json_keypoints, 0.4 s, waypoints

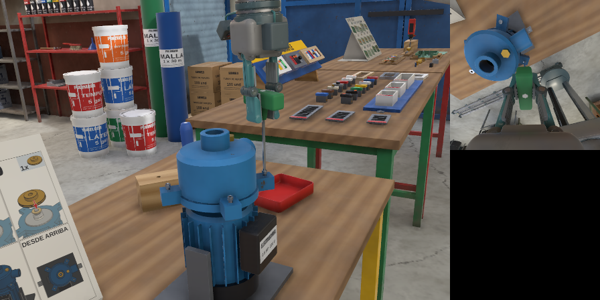R 767 112 304, -3 1 -100, -45 -89 1, 20. Base. Camera 490 680 451, 50 -81 -31, -86 -51 -5
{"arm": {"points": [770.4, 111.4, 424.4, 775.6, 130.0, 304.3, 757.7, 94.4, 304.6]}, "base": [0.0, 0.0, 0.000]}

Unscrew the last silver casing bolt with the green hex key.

{"arm": {"points": [770.3, 112.9, 432.4, 768.4, 127.6, 312.3, 764.9, 96.8, 312.6]}, "base": [0.0, -0.1, 0.000]}
